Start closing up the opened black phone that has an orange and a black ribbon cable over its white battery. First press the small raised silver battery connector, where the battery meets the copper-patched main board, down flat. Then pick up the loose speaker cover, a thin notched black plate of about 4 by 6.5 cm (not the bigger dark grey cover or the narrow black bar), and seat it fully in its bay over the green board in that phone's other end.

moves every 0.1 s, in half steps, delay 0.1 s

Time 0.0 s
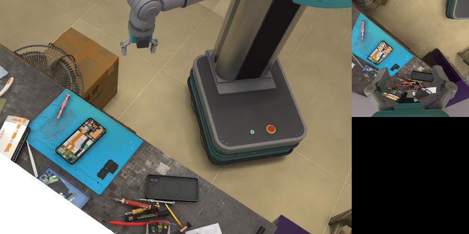C559 R507734433500600500598500521070e529685445

hold
R498500494496510501500
R492500486493528503500
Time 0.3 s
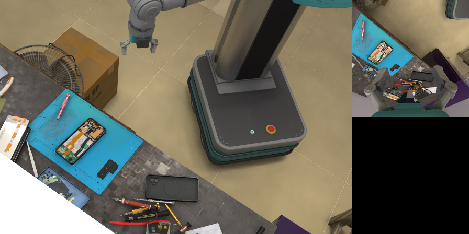C559 R507734433500600500598500520070e529685445

R485498478488546502500
R480498471484558502500
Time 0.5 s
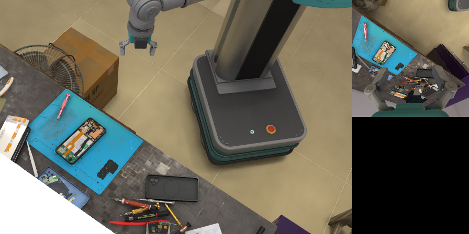C559 R506734430498600495600502502070e528685444

R480496469479564502500
R478496470478566500496
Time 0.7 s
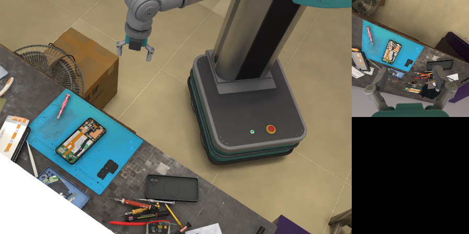C559 R504733427496599490599502483070e527685444

R478494470478566498500
R478494470477566496496
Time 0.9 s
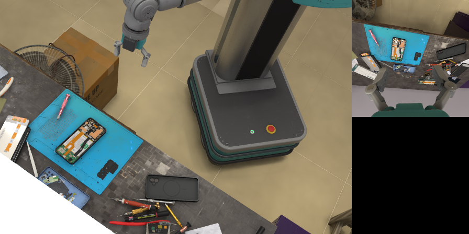C559 R501733424493598483591499459068e526685444

R480492471476566492500
R480490471475566490500
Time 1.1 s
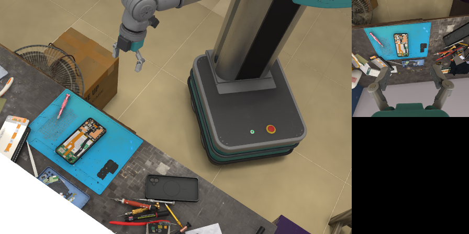C559 R499732421490597477578493438065e526685444

R479490472474564488500
R479488472473564487497
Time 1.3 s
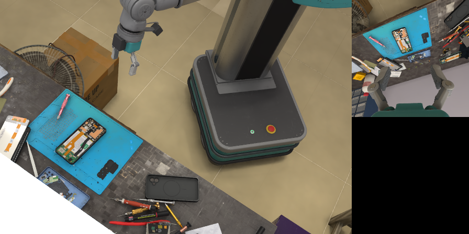C559 R497731418488595471560484422065e525685444

R477488473473564485500
R479486474473562485500
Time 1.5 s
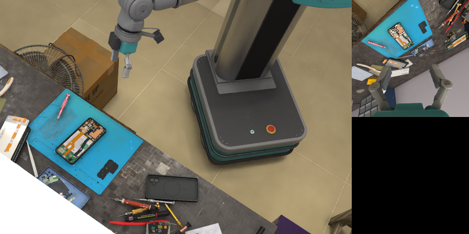C559 R494730414484592463533470411062e523685443

R479486474472560483500
R478486476471560479497
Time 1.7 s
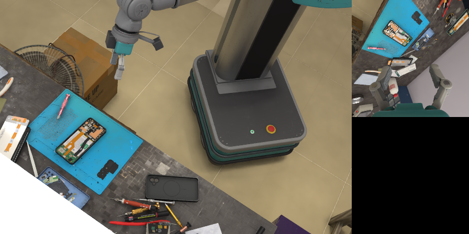C559 R492728412481589459516462409062e523685443

R477484479470560477500
R479484478470558477500
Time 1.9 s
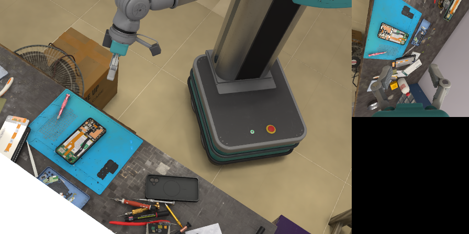C559 R489726408478585453485449415059e521685443

R479482478469556475500
R479482478467556474500
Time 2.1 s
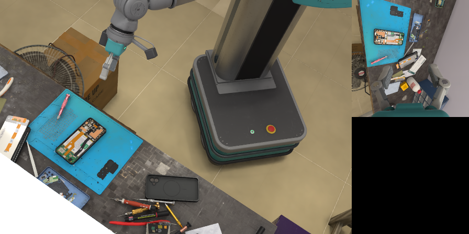C559 R487725407476583449469444423059e521685443

R478480481466556472500
R478480481466554472496
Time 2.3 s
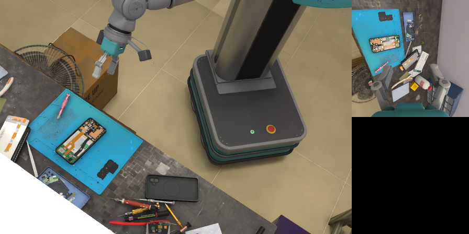C559 R485723404472579445448440440059e520685443

R478480483465552470500
R478480483464552469495
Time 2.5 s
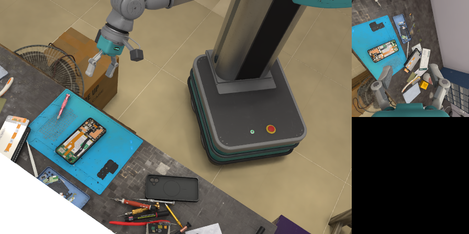C559 R482721402469574441431440460058e519685442

R479480484464550467500
R477480485464548467500
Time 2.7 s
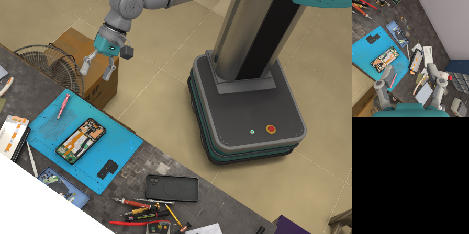C559 R480719400466570437418445483054e518685442

R477478485462548467500
R478478487461548466497
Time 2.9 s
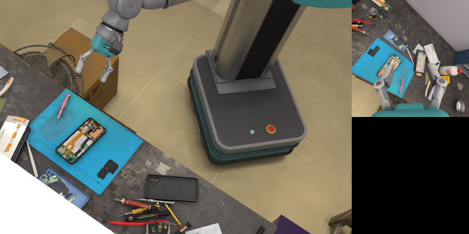C559 R476716398462564434410458512054e517685442

R479478489460546464500
R477478490459544464500
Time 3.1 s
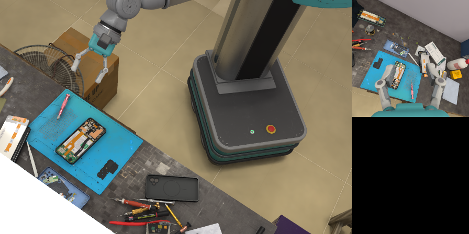C559 R475715397459561432409470528051e517685442

R480480493464536469500
R487486494474526478500
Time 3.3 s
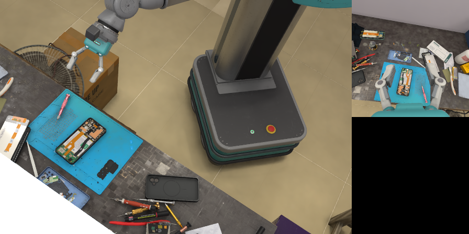C559 R472712396456556430412488546051e516685442

R492490497484516487500
hold
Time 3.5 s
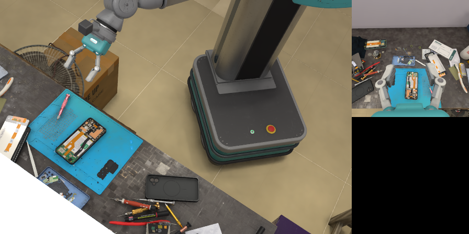C559 R471711396454554429416498553051e515685442

hold
hold
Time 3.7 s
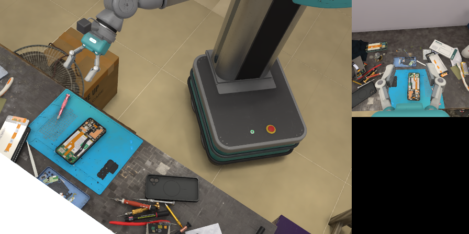C559 R471711396454553429416500555051e515685442

R500502500
R500508500e500508500
R500516500e500516500
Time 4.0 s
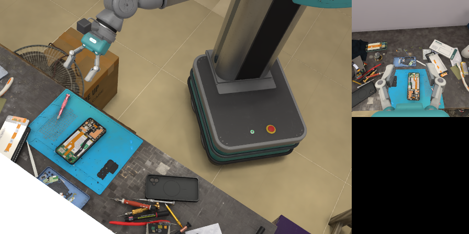C559 R471711396454553429416500554051e515685442

R500524500e500524500
R500530500e500530500
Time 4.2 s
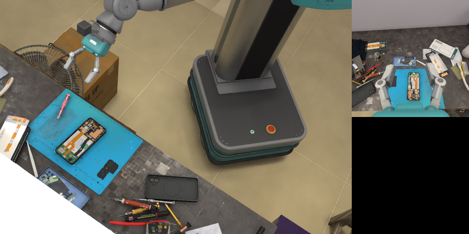C559 R471713396454553429416500554051e515687442

R500536500e500538500
R500544500e499540498
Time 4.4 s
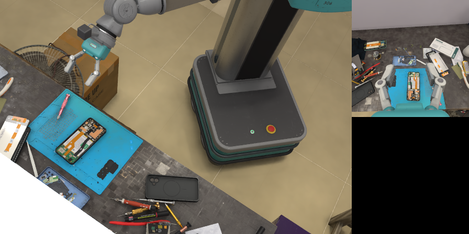C559 R471717396454553429416500554051e515690442

R500550500e499544498
R500556500e499544496
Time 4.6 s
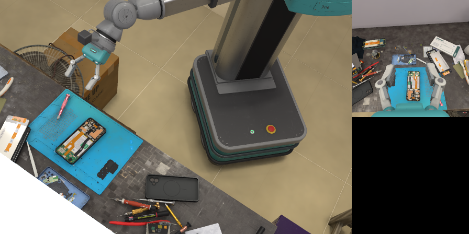C559 R471723396454554429416500554051e515697442

R500554500e499544496
R502552499e499544498
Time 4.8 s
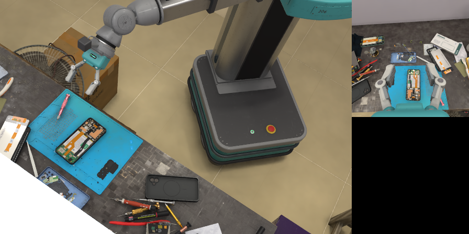C559 R471727396454555430416500555051e515699441

R502552499e499544498
R500550500e500544500
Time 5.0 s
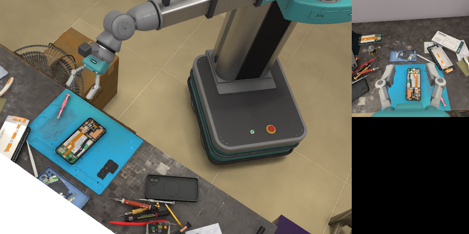C559 R471732396454555430416500554051e515704441

R500550500e498544501
R500550500e500544500
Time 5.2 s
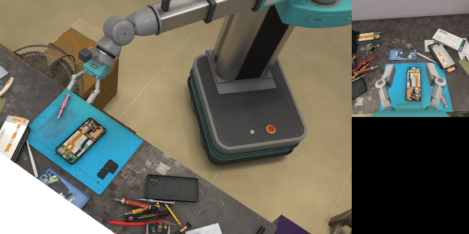C559 R471739396454555430416500554051e515712441

R500550500e500544500
R500550500e500544500
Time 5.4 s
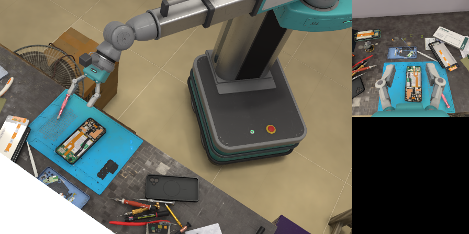C559 R471744396454555430416500554051e515717441

R500550500e500544500
R500550500e500544500
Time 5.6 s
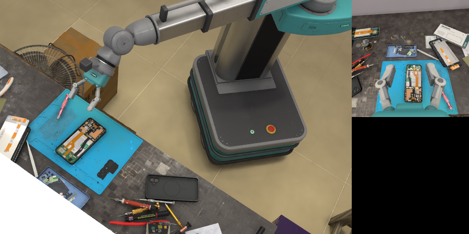C559 R471747396454555430416500554051e515719441

R500550500e500544500
R500552500e500544500
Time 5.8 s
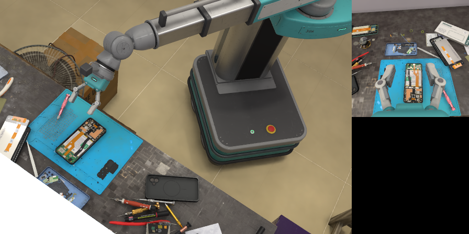C559 R471754396454555430416500554051e515727441

R500552500e500544500
R500550500e500544500
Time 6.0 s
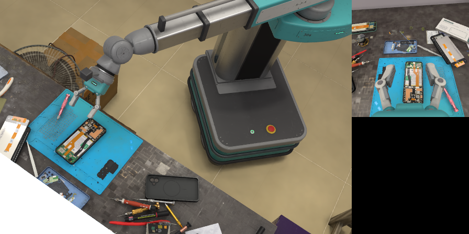C559 R471759396454555430416500554051e515732441

R500550500e500544500
R500550500e500544500
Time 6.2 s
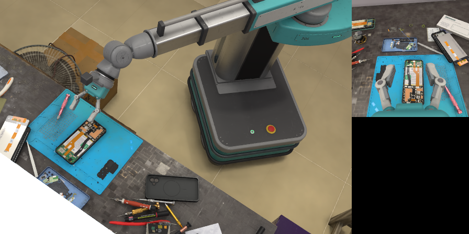C559 R471762396454555430416500554051e515734441

R500548500e500544500
R500550500e500544500
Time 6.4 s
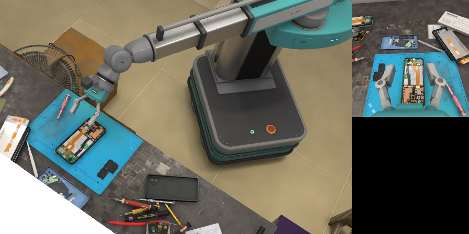C559 R471768396454555430416500554051e515742441

R500552500e500544500
R500552500e500544500
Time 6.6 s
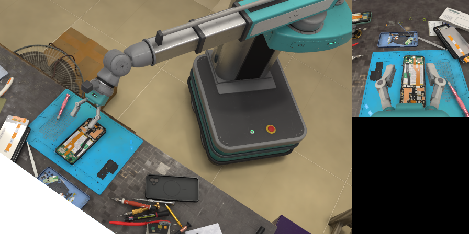C559 R471774396454555430416500554051e515747441

R500550500e500544500
R500548500e500544500
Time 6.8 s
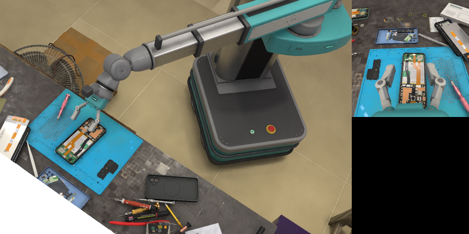C559 R471779396454555430416500554051e515752441

R500550500e500544500
R500550500e500544500
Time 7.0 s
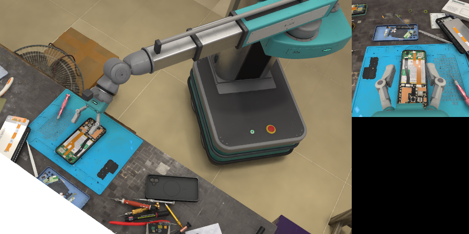C559 R471784396454555430416500554051e515757441

R500548500e500544500
R500542500e501544502
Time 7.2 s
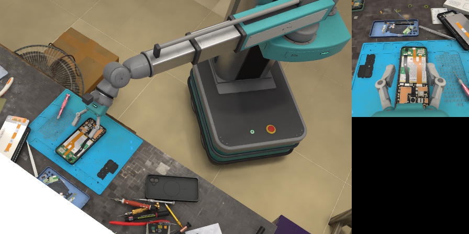C559 R471788396454554430416500554051e515762441

R500534500e501540504
R500524500e501528502
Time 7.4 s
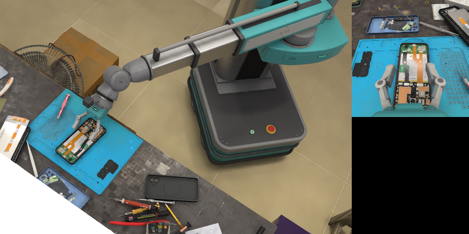C559 R471792396454554429416500554051e515764441

R500514500e500516500
R500506500e500506500
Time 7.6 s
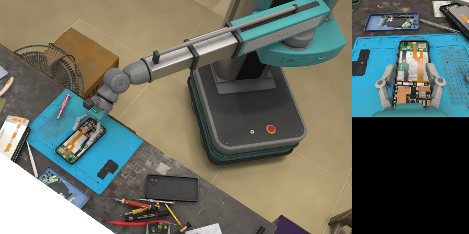C559 R471794396454553429416500554051e515768442

hold
hold
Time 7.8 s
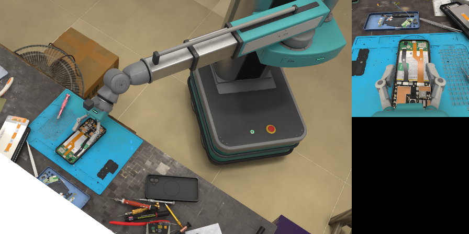C559 R471794396454553429416500554051e515768442

R503506503503500497460
R505510507507500495460
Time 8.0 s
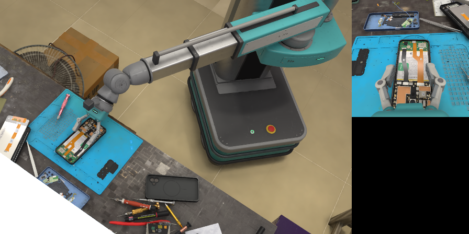C559 R471795396454554429416500554051e515768442

R505512509507500495460
R505512507507500495460
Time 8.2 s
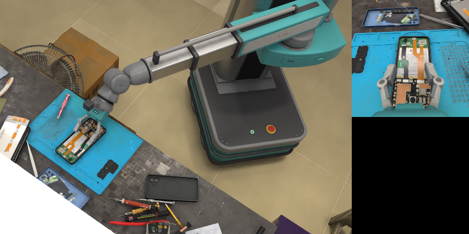C559 R471796397455556431416500554044e515768442

R504508505505500496460
hold
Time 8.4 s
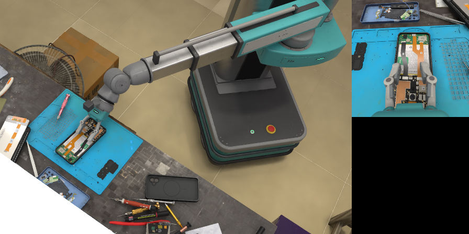C559 R472797397456559432416500554024e515768442

R500500500
hold
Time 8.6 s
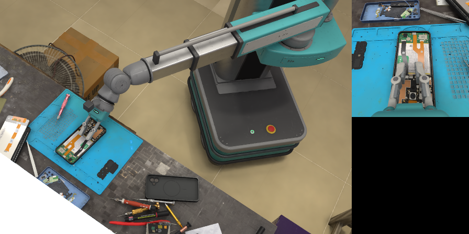C559 R472797398456559432416501554010e515768442

hold
hold
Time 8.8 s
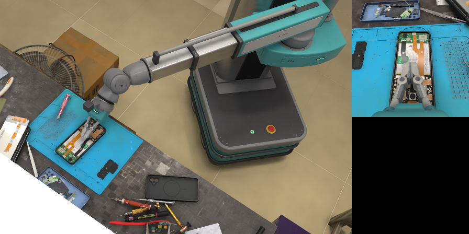C559 R472797398456559432416501554000e515768442

hold
R503502503502500499500
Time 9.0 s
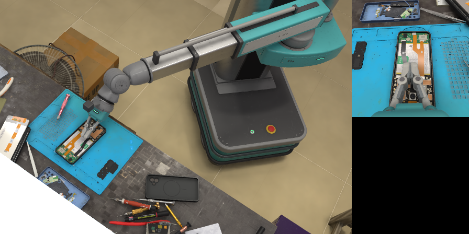C559 R472797397456559432416501554000e515768442

R504506505504500499500
R505508507506500498500
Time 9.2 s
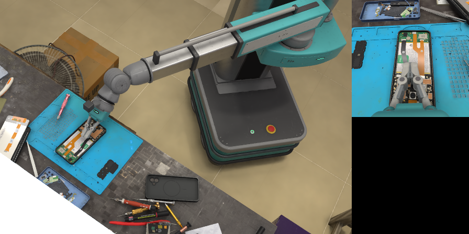C559 R472798398457560433416500554000e515768442

R507508508506500498500
R507506508504500499500
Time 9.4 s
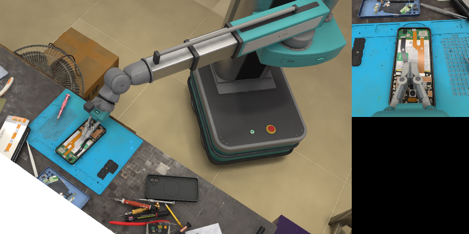C559 R473799399457562434416500554000e516768442

R504506505503500497500
R501506504503500497500
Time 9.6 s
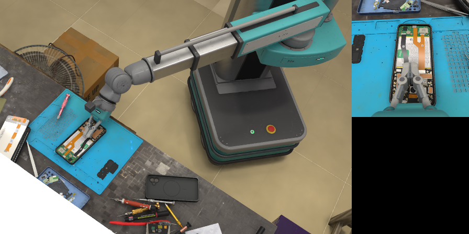C559 R474799399457563435416500554000e516768442

R501504502504500499500
R500500500500500500500
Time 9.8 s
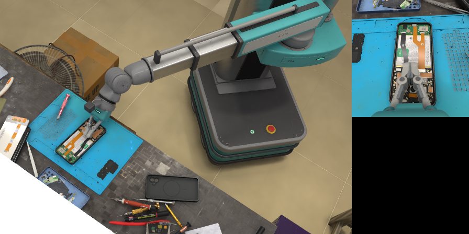C559 R474799400458564435416500554000e516768442

hold
hold
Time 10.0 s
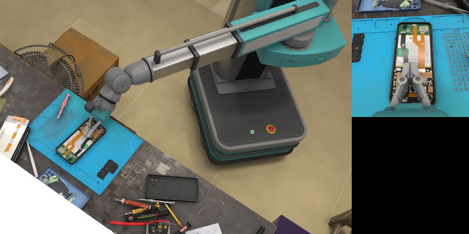C559 R474799400458564435416500554000e516768442

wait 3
R503492492495500504526
R510482481490500508500
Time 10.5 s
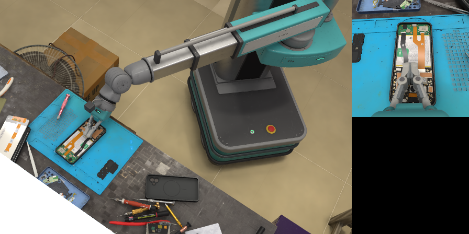C559 R474799400458564435416500554000e516768442

R523480459488502509500
R533484436490504506500
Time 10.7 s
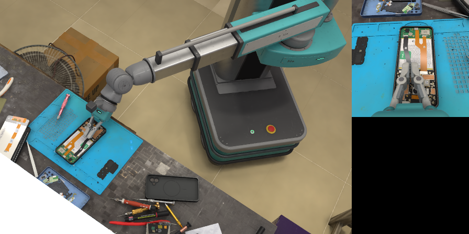C559 R475797397456559432416499555006e520768440

R539492423
R539498423500500500500
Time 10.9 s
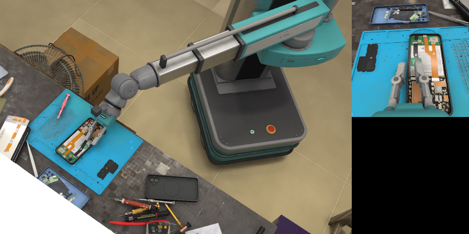C559 R479796389454556431417500556023e524768433

R539504423504498499500
R541508427506498498500
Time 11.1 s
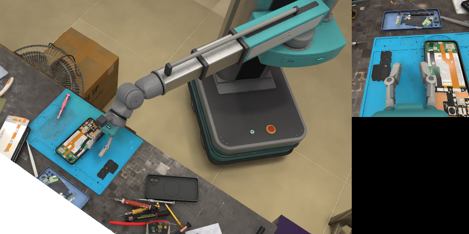C559 R484796380454556431417500556032e527768425

R533508440505498496500
R522506462503496497500
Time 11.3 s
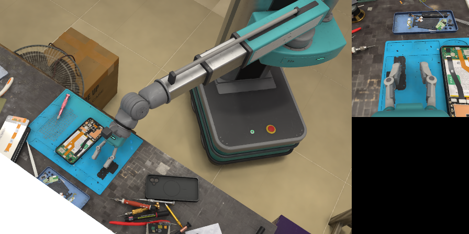C559 R487797374455558432417499555032e529768421

R510504481
hold
